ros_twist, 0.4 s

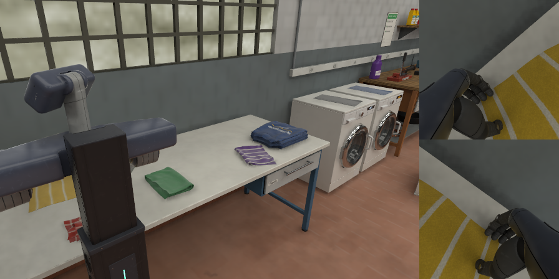R 736 -123 816, 3 0 -100, 100 -8 3, 44, tips 15 17 125, 21 76 126, 4 76 125, -13 77 122, -28 78 110. L 760 119 816, 3 0 -100, -100 8 -3, 44, tips 15 -18 125, 21 -76 125, 4 -76 126, -12 -77 121, -27 -79 109. Base. Camera -818 187 1611, 72 -57 -40, -62 -79 0

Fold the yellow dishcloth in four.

right_twist: {linear: {x: -0.004, y: 0.001, z: -0.003}, angular: {x: 0.00, y: 0.00, z: 0.00}}
right_gripper: {position: 0.039}
right_thumb: {thumb_x: 0.000, thumb_y: 0.010, thumb_z: 0.000}
right_index: {index_x: 0.000, index_y: -0.008, index_z: 0.000}
right_middle: {middle_x: 0.000, middle_y: -0.008, middle_z: 0.000}
right_ring: {ring_x: 0.000, ring_y: -0.008, ring_z: 0.000}
right_little: {little_x: 0.000, little_y: -0.005, little_z: 0.000}
left_twist: {linear: {x: -0.003, y: -0.001, z: -0.005}, angular: {x: 0.00, y: 0.00, z: 0.00}}
left_gripper: {position: 0.040}
left_thumb: {thumb_x: 0.001, thumb_y: -0.007, thumb_z: 0.000}
left_index: {index_x: 0.000, index_y: 0.008, index_z: 0.000}
left_middle: {middle_x: 0.000, middle_y: 0.008, middle_z: 0.000}
left_ring: {ring_x: 0.000, ring_y: 0.008, ring_z: 0.000}
left_little: {little_x: 0.000, little_y: 0.008, little_z: 0.000}
cmd_vel: {linear: {x: 0.000, y: 0.000}, angular: {z: 0.000}}
